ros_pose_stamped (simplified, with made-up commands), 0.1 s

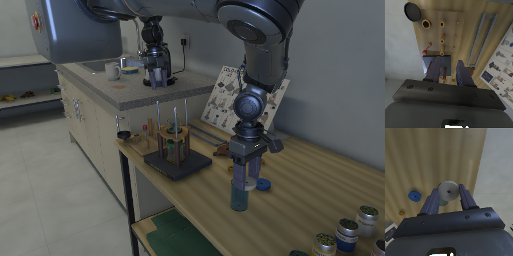R 282 -393 890, 0 0 -100, -99 -17 0, 48. L 351 220 1007, -1 -17 -99, 100 -9 0, 38. Base. Camera -192 -880 1312, 50 78 -38, 84 -55 -2
right_pose: {position: {x: 0.2817, y: -0.3931, z: 0.8904}, orientation: {x: -0.765, y: 0.644, z: -0.002, w: 0.002}}
right_gripper: {position: 0.0484}
left_pose: {position: {x: 0.3513, y: 0.2195, z: 1.0065}, orientation: {x: 0.735, y: 0.673, z: -0.062, w: 0.058}}
left_gripper: {position: 0.0382}
base: {forward: 0.0000, left: 0.0000, turn_left: 0.000}

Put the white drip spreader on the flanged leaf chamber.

right_pose: {position: {x: 0.3037, y: -0.3491, z: 0.9130}, orientation: {x: -0.762, y: 0.647, z: -0.001, w: 0.002}}
right_gripper: {position: 0.0445}
left_pose: {position: {x: 0.3515, y: 0.2198, z: 1.0068}, orientation: {x: 0.735, y: 0.673, z: -0.062, w: 0.058}}
base: {forward: 0.0001, left: 0.0000, turn_left: 0.000}
